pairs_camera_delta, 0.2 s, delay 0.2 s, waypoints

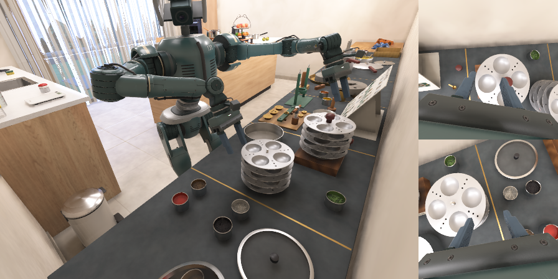R 93 21 697, 40 90 17, -69 42 -59, 64. L 519 -168 803, 30 95 12, -84 32 -43, 52. Base. Camera 1350, -7 -85 -52

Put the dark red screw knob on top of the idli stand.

R: position x=-59 y=+53 z=+7 rotation rx=+0.5 ry=+4.2 rz=+2.8 | L: position x=+79 y=-9 z=+36 rotation rx=+0.1 ry=+0.9 rz=+0.4 | base forward=+0 left=+0 turn_left=+0.0
